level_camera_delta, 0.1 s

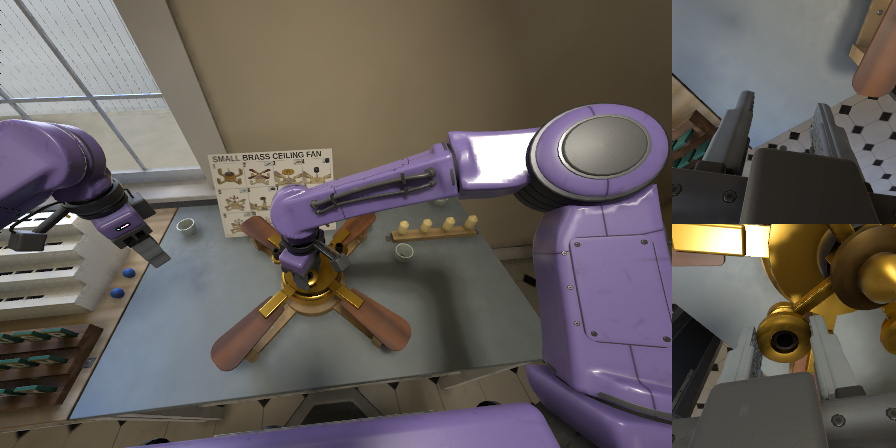R -63 461 255, 0 100 0, 41 0 91, 42. L -358 362 253, 0 100 0, 77 0 -64, 49. Base. Camera 672, 0 75 67, 100 0 0

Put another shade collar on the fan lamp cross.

R500517500500500500490 L500500500 B500500500
